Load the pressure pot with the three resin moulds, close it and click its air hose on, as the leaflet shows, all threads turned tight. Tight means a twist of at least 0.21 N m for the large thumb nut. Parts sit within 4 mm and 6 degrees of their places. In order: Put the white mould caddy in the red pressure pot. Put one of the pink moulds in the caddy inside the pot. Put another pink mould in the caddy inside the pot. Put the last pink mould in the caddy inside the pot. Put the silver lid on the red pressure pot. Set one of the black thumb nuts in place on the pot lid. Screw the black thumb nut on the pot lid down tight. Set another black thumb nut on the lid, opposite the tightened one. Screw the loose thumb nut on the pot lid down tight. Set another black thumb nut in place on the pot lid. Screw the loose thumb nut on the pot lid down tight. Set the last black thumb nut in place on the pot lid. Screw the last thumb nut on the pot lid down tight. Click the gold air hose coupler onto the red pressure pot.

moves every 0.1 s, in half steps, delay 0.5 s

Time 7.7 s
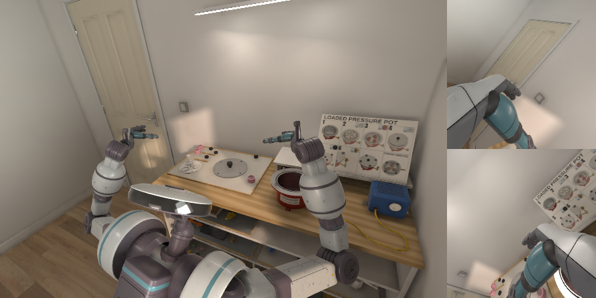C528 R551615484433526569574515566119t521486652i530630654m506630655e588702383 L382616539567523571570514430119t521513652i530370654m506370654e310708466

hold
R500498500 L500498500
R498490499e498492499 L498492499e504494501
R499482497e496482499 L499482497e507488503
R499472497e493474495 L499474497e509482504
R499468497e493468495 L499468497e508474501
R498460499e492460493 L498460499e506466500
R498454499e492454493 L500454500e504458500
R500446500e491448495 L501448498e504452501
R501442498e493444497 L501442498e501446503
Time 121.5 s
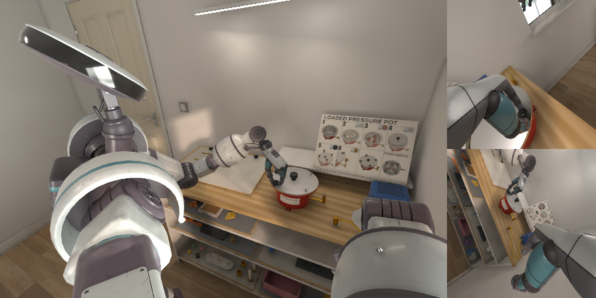C528 R585627341546589495511500599034t521521653i521596655m509554593e498554225 L550669475500600501427500568012t525464653i523419655m509444579e433664494

Lt494475491i505530489
hold
L500500500500500500500
hold
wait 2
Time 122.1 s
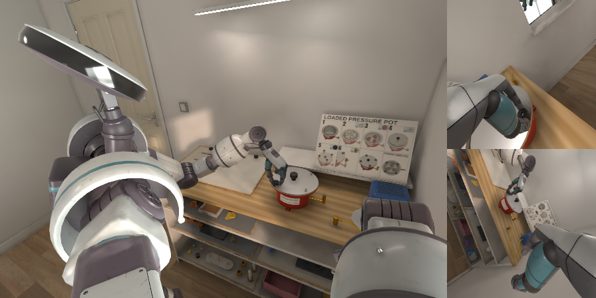C528 R585627340546588495511500599034t521521653i521596655m509554593e498554225 L550669475500600501426500568012t525464653i523419655m509444579e433665494

Lt495477492i505528490
Lt496489497i502514497
Lt499500500i500500501
Lt500501500i500499500
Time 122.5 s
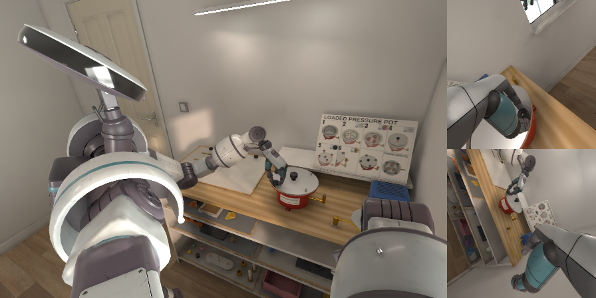C528 R585627340546588495511500599034t521521653i521596655m509554593e498554225 L550669475500600501426500567012t525464653i523419655m509444579e433665493

hold
Lt499500500i500500499
Lt499501500i500499500
Lt499505500i499495500m500500501
Lt497507499i499494499m500501507
Lt497505500i499497499m500500507
Lt498502500m500500507
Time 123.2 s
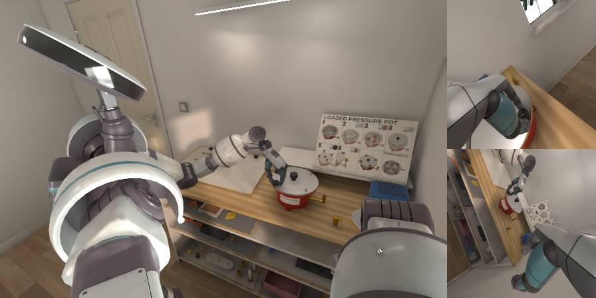C528 R585627340546588495511500599034t521521653i521596655m509554593e498554225 L550669475500600501426500568015t525466653i523416655m509444579e433665493

Li500501500m500500507
hold
Lm500501504
hold
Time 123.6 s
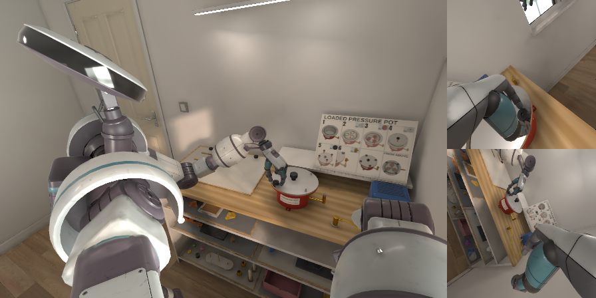C528 R585627340546588495511500599034t521521653i521596655m509554593e498554225 L550669475500600501426500568023t523472653i522411655m509445584e433665494

Lt499500500m499500502
L500496500t499503500i499497500
L497478501499502502500t499505500i499495500
L493458506499500502500t500504500
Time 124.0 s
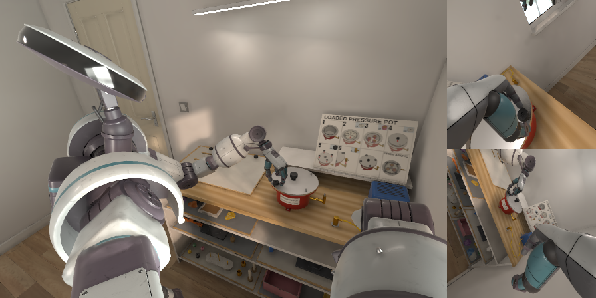C528 R585627340546588495511500599034t521520653i521596655m509554593e498554225 L550669475500600501426500568023t522472653i522412655m509446592e433665494

L484450524500492500500i500498500
L472460545500480500500
L461476568500470500500
L454492581499464502500
L448504589499460502500
L449508587500460500500e430512514
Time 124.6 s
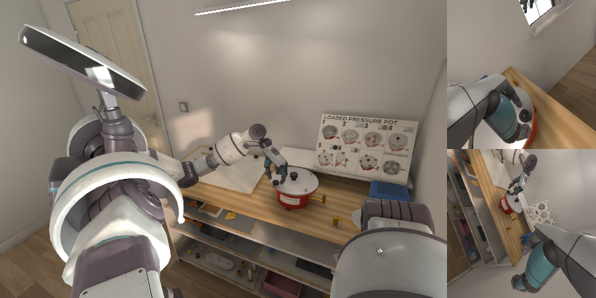C528 R585627340546588495511500599034t521521653i521596655m509554593e498554225 L549664476500600501426499568029t521476653i522407655m508445593e434662496

L449512587500460500500e432512508
L450514586502460501500e435510507
L451512588502460501500
L449514587502460501500
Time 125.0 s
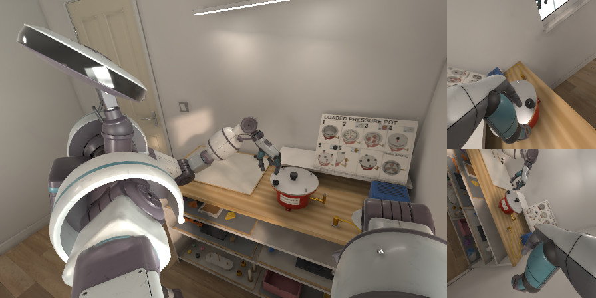C528 R585627340546588495510500599034t521520653i521596655m509554593e498554225 L541660490499600500414499550029t521476653i522407655m508445593e423662501

L449512587502460501500
L449514587502462501500
L449512587502462501500e452504501
L449512587502460501500
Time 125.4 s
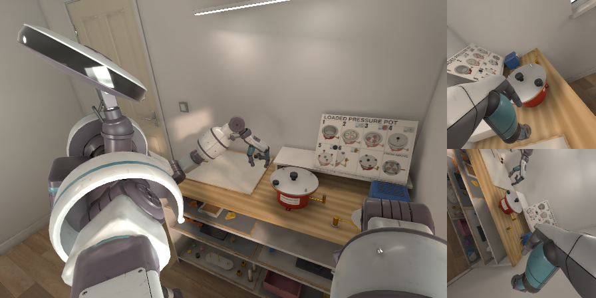C528 R585627340546588495510500599034t521520653i521596655m509554593e498554225 L532662505499600499404499528030t521476653i522407655m508445593e413664502

L450514586502460501500
L449512587502460501500
L449512587502460501500
L449514587502460501500
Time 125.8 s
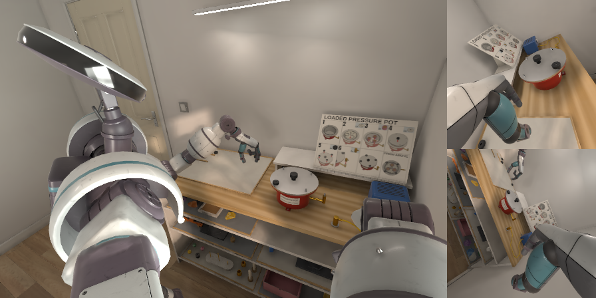C528 R585627340546588495510500599034t521521653i521596655m509554593e498554225 L521664523499600499400499500030t521476653i522407655m508445593e401665504

L452514586502460501500e478502496
L450514586502460501500e482502495
L450512586502460501500e486502499
L449512587502460501500e489498502
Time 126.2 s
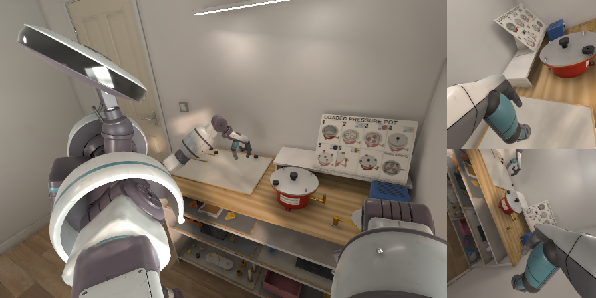C528 R585627340546588495510500599034t521520653i521596655m509554593e498554225 L510667543499600499405499469030t521476653i522407655m508445593e390665503

L451514588501460503500e492498503
L451512588502460501500e497496503
L450514586502462501500
L450514586502462501500
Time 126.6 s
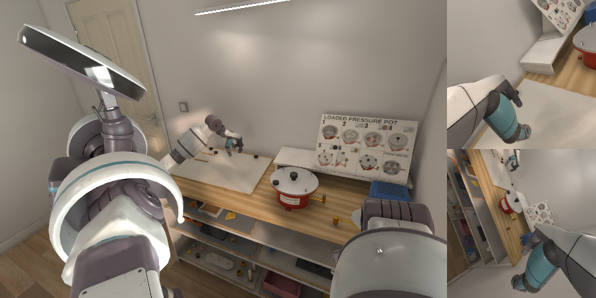C528 R585627340546588495510500599034t521521653i521596655m509554593e498554225 L499669560500600499417499444030t521476653i522407655m508445593e386666503

L450514586501460503500
L452514586503460503500
L452512586504460501500
L452514586502460501500
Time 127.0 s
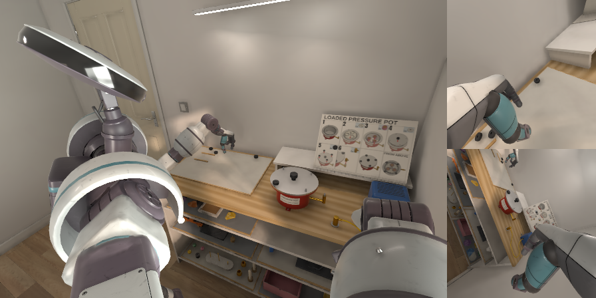C528 R585627340546588495510500599034t521521653i521596655m509554593e498554225 L489672578500600499436499423030t521476653i522407655m508445593e385665503

L451514588502460501500
L451514588502460501500
L452512586504460501500
L452512584501460503500
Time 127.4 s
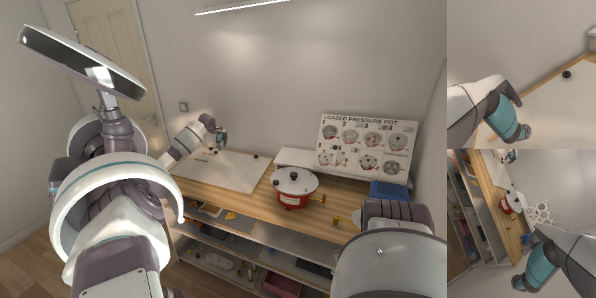C528 R585627340546588495511500599034t521521653i521596655m509554593e498554225 L479674596499600499459499409030t521476653i522407655m508445593e386663506

L453512583501462503500
L457510578502464501500
L465510562504472501500
L477506543504480501500
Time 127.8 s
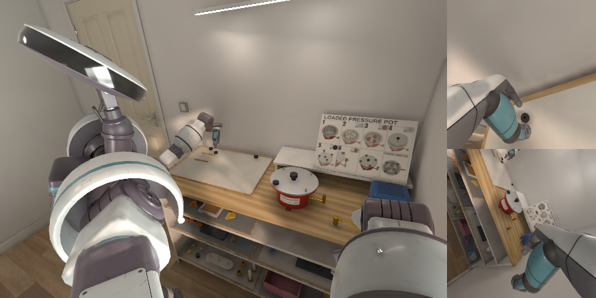C528 R585627340546588495511500599034t521521653i521596655m509554593e498554225 L468677614500600499486499401030t521476653i522407655m508445593e391660509

L490504520
L500500506
hold
hold
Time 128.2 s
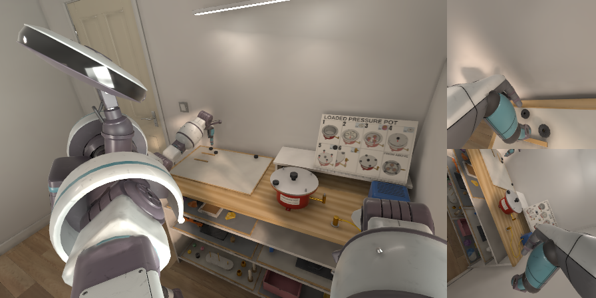C528 R585627340546588495511500599034t521521653i521596655m509554593e498554225 L459679630500600498512498401030t521476653i522407655m508445593e397654514

hold
L500504500
L499520502500498500500
L498540506
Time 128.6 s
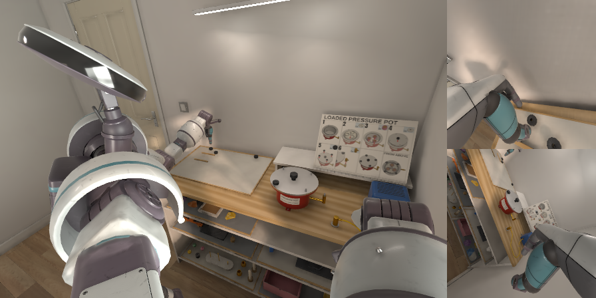C528 R585627340546588495511500599034t521521653i521596655m509554593e498554225 L456680634500600500518500402030t521476653i522407655m508445593e398653515

L498560506500498500500
L497568507500498500500
L499564504
L499548504
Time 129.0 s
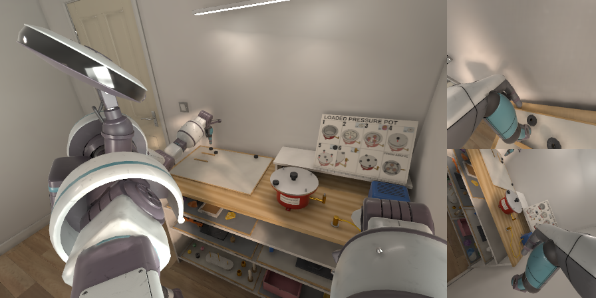C528 R585627340546588495511500599034t521521653i521596655m509554593e498554225 L457680634499600500518500402030t521476653i522407655m508445593e398653515

L500526500
L500510500
hold
hold
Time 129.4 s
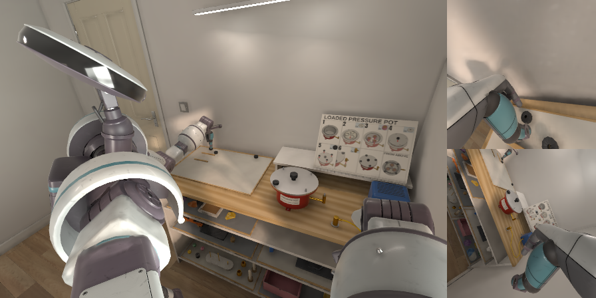C528 R585627340546588495511500599034t521521653i521596655m509554593e498554225 L456692635499600499520499402030t521476653i522407655m508445593e399655513

hold
Lt500498500i500502500
Lt500495500i500505500
Lt500495500
Lt500496500i500505500
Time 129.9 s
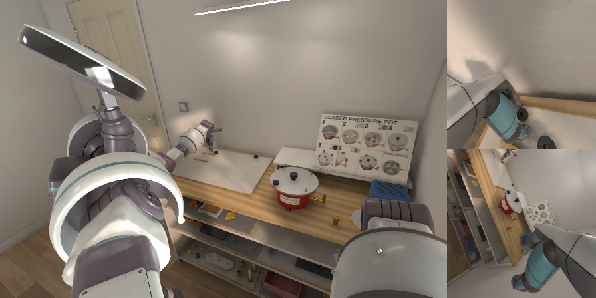C528 R585627340546588495511500599034t521521653i521596655m509554593e498554225 L456697636500600500520500402029t521476653i522407655m508445593e399656512

Lt500496500i501505500
Li501505500
Lt500496500i501505500
Lt500496500i500505500
Lt500496500i500505500
Lt500501500i500501500
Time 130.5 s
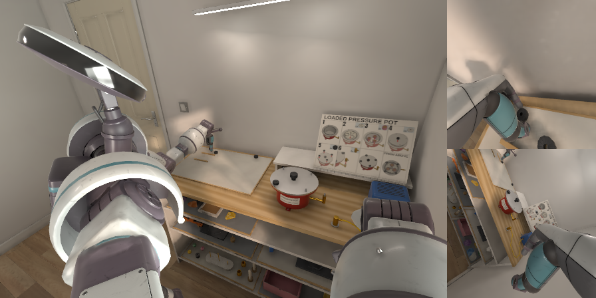C528 R585627340546588495511500599034t521521653i521596655m509554593e498554225 L456697636500600500520500402022t522471653i522412655m508445593e399656512

Lt500497499i500503499m500500499
Lt500493498i501507498m501500496
L500498500t501490498i501509498
L503480497m500500496
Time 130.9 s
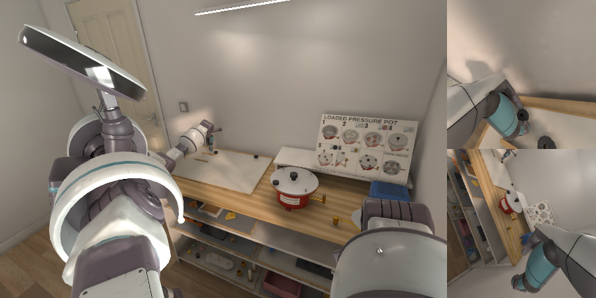C528 R585627340546588495511500599034t521521653i521596655m509554593e498554225 L456697636500600500520500402016t522468653i523417655m508445593e399656512

L508460490i501509498m500500496
L525448475500502500500m500500496
L543454455500506500500m500500496
L564462435500510500500m500500496e506516485
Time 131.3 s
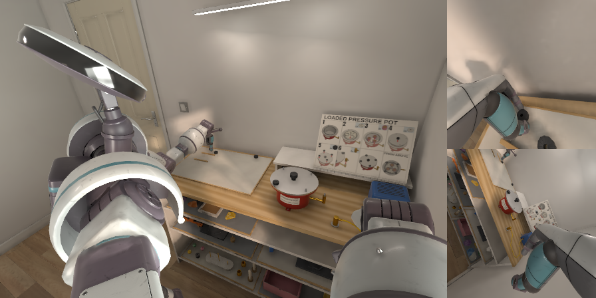C528 R585627340546588495511500599034t521521653i521596655m509554593e498554225 L456697636500600500520500402014t522467653i523419655m509445591e399656512

L575466424498510499500
L579468419498510499500m500500496
L581472418498512499500
L581474418499512502500
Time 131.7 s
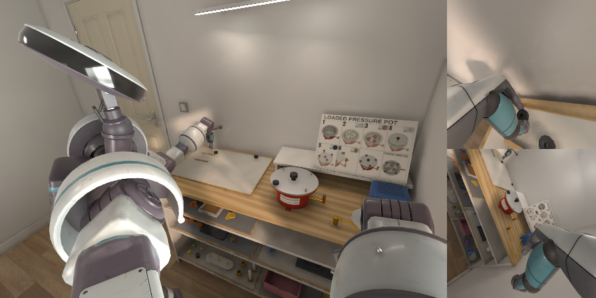C528 R585627340546588495511500599034t521521653i521596655m509554593e498554225 L459689632500600500519500402014t522466653i523419655m509445586e400657512

L581472418499512502500t500491498m500499498
L582472416498512499500
L582472416498512499500e536510484
L581472418498510499500e537506487
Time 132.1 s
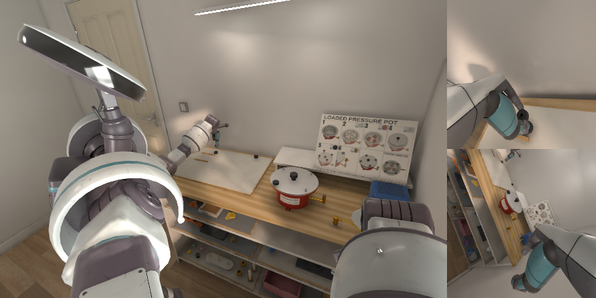C528 R585627340546588495511500599034t521521653i521596655m509554593e498554225 L472683619500600500513500401014t522466653i523419655m509445582e402660508

L581472418497510501500
L581470418498512499500
L581472418498512499500
L581472418498512499500
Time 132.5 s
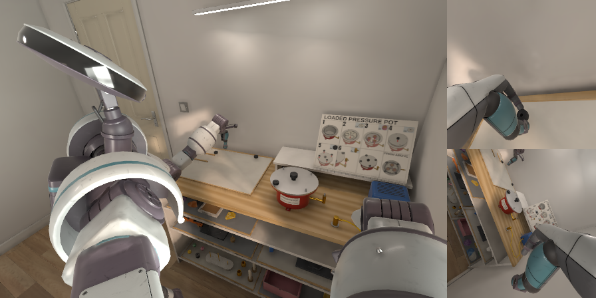C528 R585627340546588495511500599034t521521653i521596655m509554593e498554225 L490677600500600500503500400014t521466653i523419655m509444579e410664503

L581470418500512500500
L581470418499512502500
L581472418500512500500
L581472418498510499500e557492481
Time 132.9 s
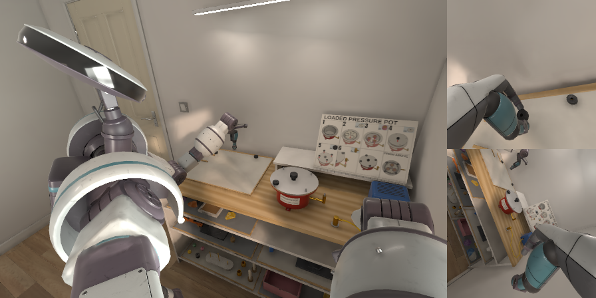C528 R585627340546588495511500599034t521521653i521596655m509554593e498554225 L505672586500600500497500400014t521466653i523419655m509444579e416665501

L579472417498510499500e555490480
L579470417498512499500
L581472418500512500500
L581474418500512500500
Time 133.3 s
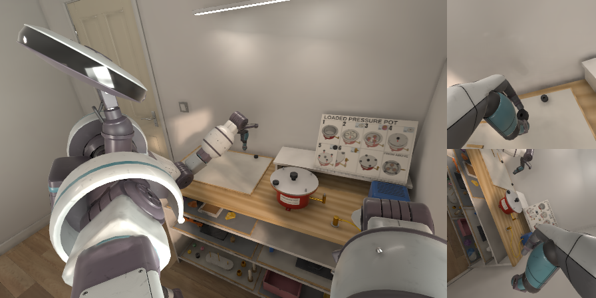C528 R585627340546588495511500599034t521521653i521596655m509554593e498554225 L523665567499600500487500401014t521466653i523419655m509444579e430665495

L581472418500512500500
L579470417498512499500
L579472417498510499500e562478473
L572476425498510499500
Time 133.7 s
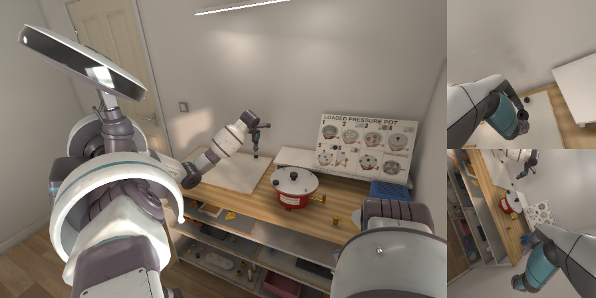C528 R585627340546588495511500599034t521521653i521596655m509554593e498554225 L537660552500600500481500402014t521466653i523419655m509444579e438663492

L565482433500510500500
L565496433500510500500
L572508425500510500500
L578516421501510498500
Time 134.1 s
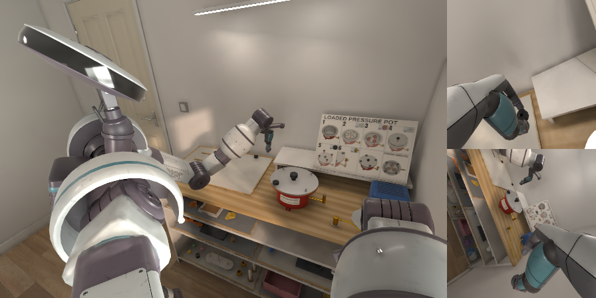C528 R585627340546588495511500599034t521521653i521596655m509554593e498554225 L556654534500600500472500404014t521466653i523419655m509444579e454659484

L581518418501512498500
L582518416501512498500e544482457
L580520415498512499500
L575518422498510499500
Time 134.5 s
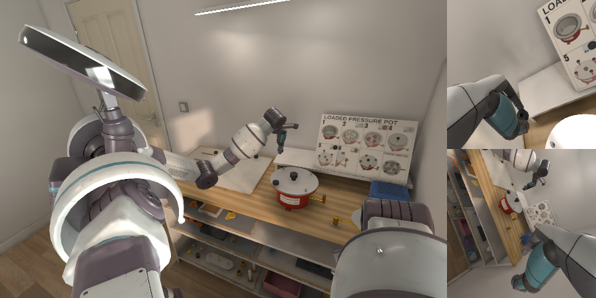C528 R585627340546588495511500599034t521521653i521596655m509554593e498554225 L570651519499600500466500406014t521466653i523419655m509444579e464656478

L567520432501510498500
L547526452501506498500
L525532473
L507524492t502491498
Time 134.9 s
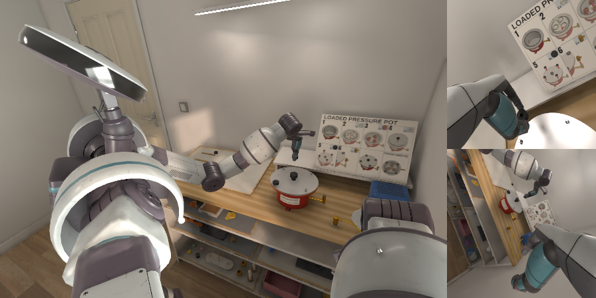C528 R585627340546588495511500599034t521521653i521596655m509554593e498554225 L586655503499600500458500409014t521466653i523419655m509444579e474652469

hold
L499498502501502498500
hold
hold
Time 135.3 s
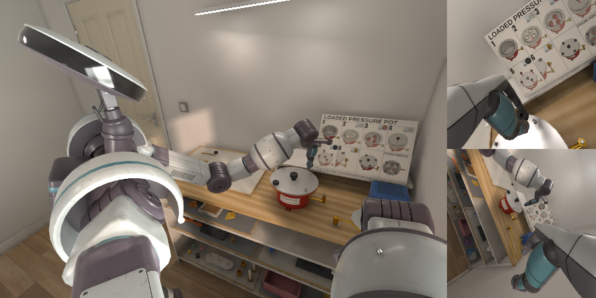C528 R585627340546588495511500599034t521521653i521596655m509554593e498554225 L598660490499600500453500411014t521466653i523419655m509444579e479650462

L498502499
L498506499
L498510499
L499512497
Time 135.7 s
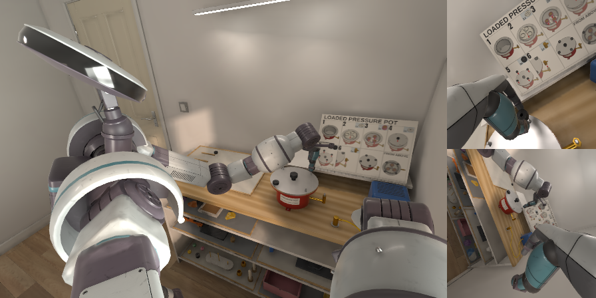C528 R585627341546588495511500599034t521521653i521596655m509554593e498554225 L599662490500600500453500412014t522466653i523419655m509444579e479651462

L499512497
L498512499
L500510500
L500510500
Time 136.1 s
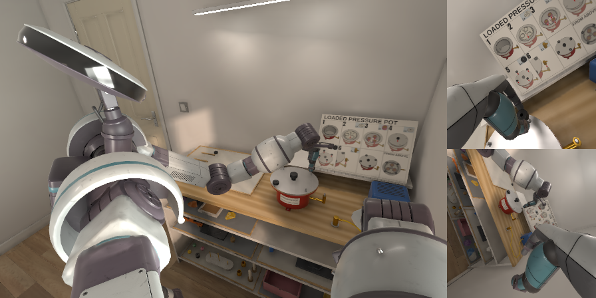C528 R585627340546588495511500599034t521521653i521596655m509554593e498554225 L598662490500600500453500412014t522466653i523419655m509444579e478651461

L500510500
L500512500
L500512500
L500514500
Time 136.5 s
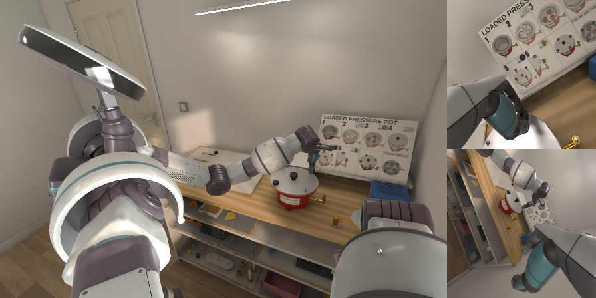C528 R585627340546588495511500599034t521521653i521596655m509554593e498554225 L598665490500600500453500412014t522466653i523419655m509444579e478652461

L500510500
L498510499
L498498499
Lt499492499
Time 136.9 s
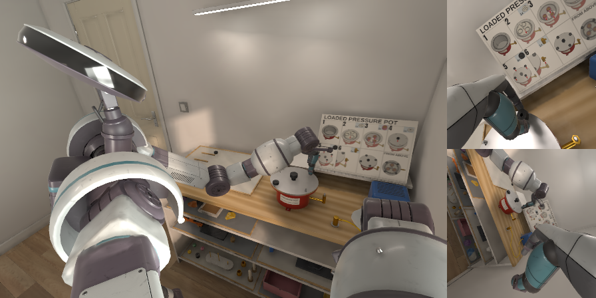C528 R585627340546588495511500599034t521520653i521596655m509554593e498554225 L598667490500600500453500412014t522466653i523419655m509444579e477653461

hold
hold
hold
hold
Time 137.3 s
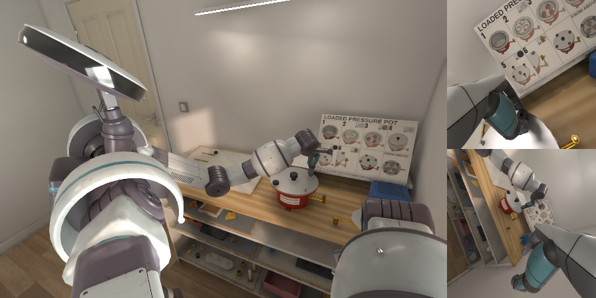C528 R585627340546588495511500599034t521521653i521596655m509554593e498554225 L598668490500600500453500412014t522466653i523419655m509444579e477654460

Lt500495499i501507499
Lt500498500i500502500
Lt500501500i500499500
hold
Lt500501500
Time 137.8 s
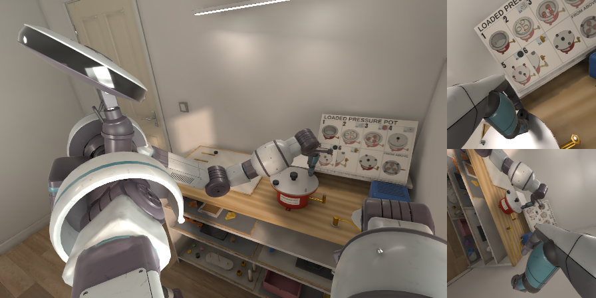C528 R585627340546588495511500599034t521521653i521596655m509554593e498554225 L598668490500600500453500412014t522466653i523418655m509444579e477654460

Lt500501500i500499500
Lt500504500i500497500
Lt499505500i499494500m500501505
Li499496500m500502509
Lm500502509
Lm500500507
Lm500500503
L499500497m500500503
L495500490m500500503e499500504
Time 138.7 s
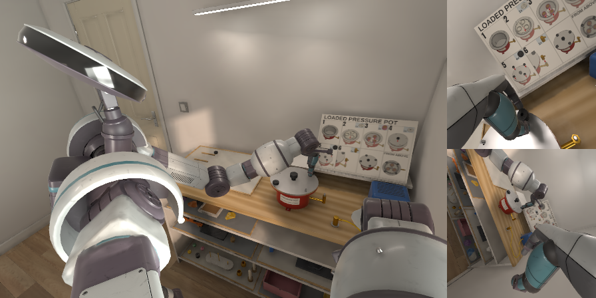C528 R585627340546588495510500599034t521521653i521596655m509554593e498554225 L598668490500600500453500412021t522470654i523414655m509444580e477654460

L495498479e496500509
L502498468e503494510
L509500461e508492501
L510500457i501507499e509488504
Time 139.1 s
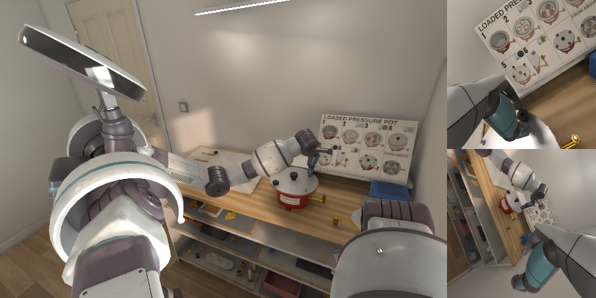C528 R585627340546588495511500599034t521521653i521596655m509554593e498554225 L598668490500600500453500412023t522472654i522412655m509446589e477654460

L504502457i502511499e505490508
L492500465i502515498e497500507
L480500475i501513498e490510503
L473500492t500499500i500503499e486516503
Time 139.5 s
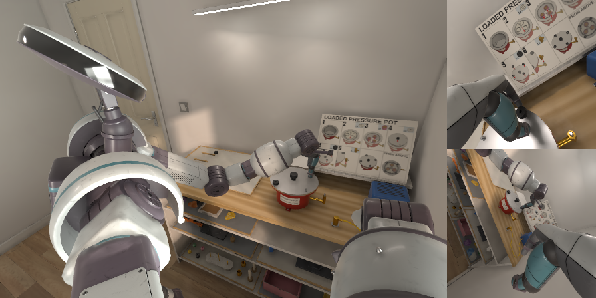C528 R585627341546588495510500599034t521521653i521596655m509554593e498554225 L598668486500600500453500412027t522472654i521404656m509446592e477653462

L473500504i499497501e484516509
L474500518
L475502525i499496501
L477502536499498502500i499495501
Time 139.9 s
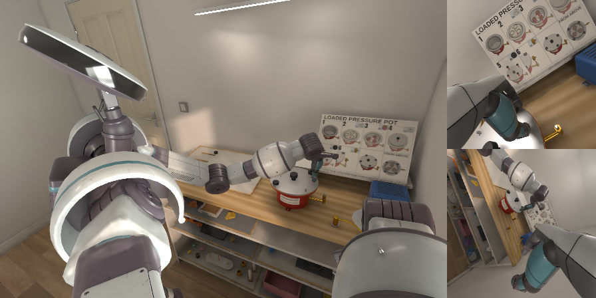C528 R585627340546589495511500599034t521520653i521596655m509554593e498554225 L599668479500600501453501412023t521472654i523412655m509446592e477652463

L484502541i498491501
L496504543i498488501
L508504540i498485502
L521504528i497482502
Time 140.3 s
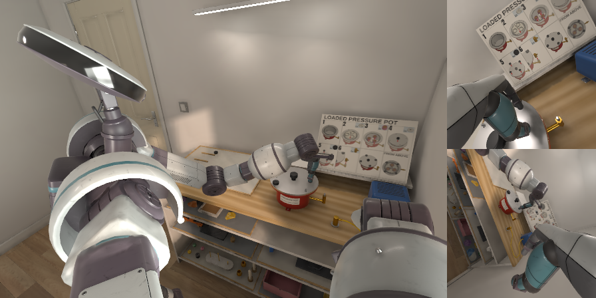C528 R585627340546588495511500599034t521521653i521596655m509554593e498554225 L594668478501600500452500412020t522472654i523417654m509446592e473655464

L532506512i498485502
L534502496
L527498485i500503500
L525496475i501507499
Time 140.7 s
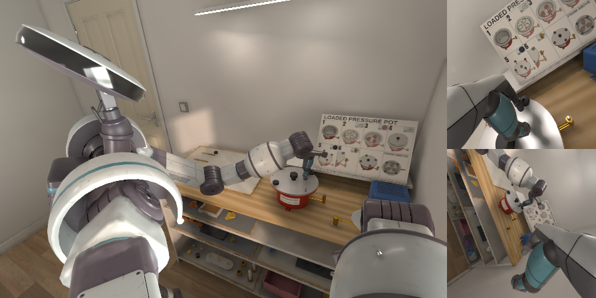C528 R584626340546588495510500599034t521520653i521596655m509554593e498554225 L590668484500600500453500412017t522472654i524423653m509446592e470656468

L519500469i501509499
L513502462i502512499
L505502459i502515499
L493500463i502517498
